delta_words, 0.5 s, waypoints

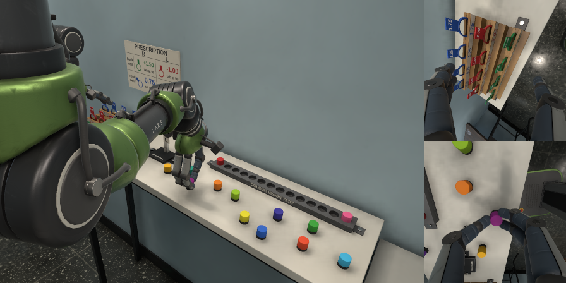R -40 432 588, -1 100 -3, -47 -3 -88, 11, tips 0 -15 145, 12 13 146, -12 13 146. L -349 373 801, 21 88 43, -39 48 -78, 126, tips 0 75 145, 12 -74 147, -12 -74 147. Base. Camera 472, 2 48 88, 100 -3 0

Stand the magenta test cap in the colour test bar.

R right 99 up 42 near 23 cw 14 close 11t500511496i500492497m500492497 L tipaway 0 B500500500
